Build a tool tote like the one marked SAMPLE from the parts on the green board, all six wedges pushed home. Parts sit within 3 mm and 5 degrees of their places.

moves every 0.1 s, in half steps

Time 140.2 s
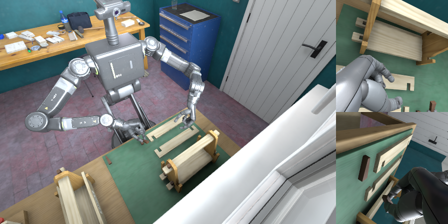C550 R469698369564536432565521573000t515536624i516557626m506544567r490541560l478541554e349661368 L517680381420549465440441554020t514477625i515429625m507457574r490459566l479461560e545667487

R611472537466478479500t502509498i501491497m500500498r500501498l500500498
R611472537466476479500t501510497i501490497m500500497r500501498l500501498
R605472535466478479500r500501498
R592478533471480482500m500501498r500501498l500501499
R566484524479486488500
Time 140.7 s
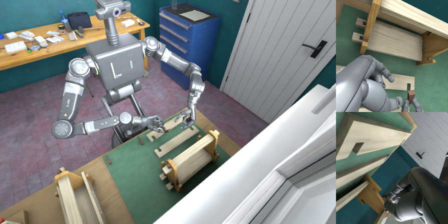C550 R498691378580504440556532577000t515537624i516557626m507545564r490543557l478542552e372674368 L518680381420549465440441554020t514477625i515429625m507457574r490459566l479461560e545667487

R541488514487490491500
R517492507493496495500t501506498i501492497
Rt501504499i501495498m500499501r500499501l501499501
Rm500499502r500499502l501499502
Rm500499503r500499503
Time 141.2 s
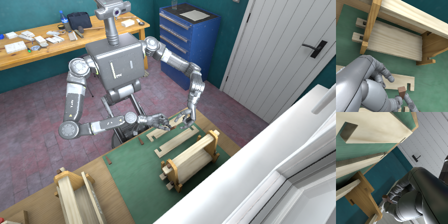C550 R504689380582497444554535577000t515536624i516557626m507545565r490542557l478541552e377675368 L517680381420549465440441554020t514477625i515429625m507457574r490459566l479461560e545667488

Rl501499502
hold
hold
R498498499
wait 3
L489502492496506502500t500493500i500504500
